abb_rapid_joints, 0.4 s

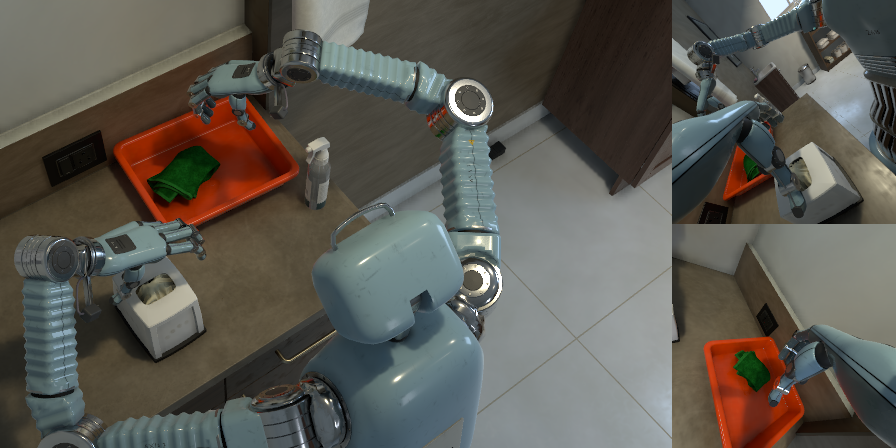R joints 107 63 -69 88 93 -66 17, 648 -76 1041, -11 -11 -99, 82 56 -16, 69, tips 16 47 128, 25 132 127, 6 134 127, -11 135 122, -27 137 106. L joints 51 69 -1 102 121 -97 -41, 449 198 1007, 0 1 -100, -1 100 1, 108, tips 16 -9 119, 24 -170 118, 7 -171 118, -12 -171 113, -28 -167 91. Torso joints 269. Camera -252 499 2315, 39 -39 -83, -60 -79 9
T_ROB_R: MoveAbsJ [106.9,62.9,-68.8,87.8,92.7,-65.8,17.0], vmax, fine, tool0;
T_ROB_R: g_MoveTo 69.1;
T_ROB_R: Set_thumb [16.0,47.1,127.8];
T_ROB_R: Set_index [24.6,131.7,127.5];
T_ROB_R: Set_middle [6.1,133.8,127.2];
T_ROB_R: Set_ring [-11.4,134.6,122.0];
T_ROB_R: Set_little [-27.0,136.8,106.1];
T_ROB_L: MoveAbsJ [51.3,68.9,-1.3,102.4,120.9,-96.6,-41.0], vmax, fine, tool0;
T_ROB_L: g_MoveTo 108.0;
T_ROB_L: Set_thumb [15.9,-9.4,119.4];
T_ROB_L: Set_index [24.4,-169.9,118.1];
T_ROB_L: Set_middle [6.5,-170.6,117.6];
T_ROB_L: Set_ring [-11.6,-171.1,113.0];
T_ROB_L: Set_little [-28.2,-167.1,90.8];
Set_torso [268.7];

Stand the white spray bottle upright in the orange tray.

T_ROB_R: MoveAbsJ [101.7,87.7,-65.9,115.8,85.9,-55.9,33.5], vmax, fine, tool0;
T_ROB_R: g_MoveTo 72.8;
T_ROB_R: Set_thumb [15.9,44.5,127.9];
T_ROB_R: Set_index [24.6,134.1,127.6];
T_ROB_R: Set_middle [6.1,133.1,127.3];
T_ROB_R: Set_ring [-11.5,134.3,122.0];
T_ROB_L: MoveAbsJ [51.3,69.0,-1.2,102.5,120.9,-96.6,-40.9], vmax, fine, tool0;
T_ROB_L: g_MoveTo 107.7;
T_ROB_L: Set_thumb [16.0,-9.9,118.8];
T_ROB_L: Set_index [24.3,-170.0,118.0];
T_ROB_L: Set_middle [6.5,-170.5,117.9];
T_ROB_L: Set_ring [-11.5,-170.5,113.5];
T_ROB_L: Set_little [-28.1,-167.2,90.9];
